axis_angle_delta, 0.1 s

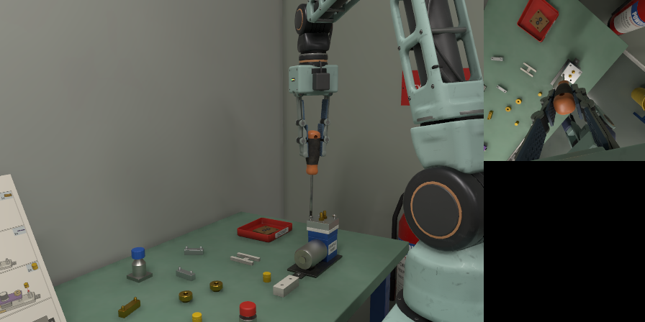R 386 -272 272, 0 0 -100, -61 -79 0, 30. Base. Camera -69 605 402, 59 -79 -16, -80 -60 -2

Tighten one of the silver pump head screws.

position: -0.1 0.1 -0.2; rotation: 0.00 0.00 -1.00 15.5; gripper: 2.1
base: 0.0 0.0 0.0
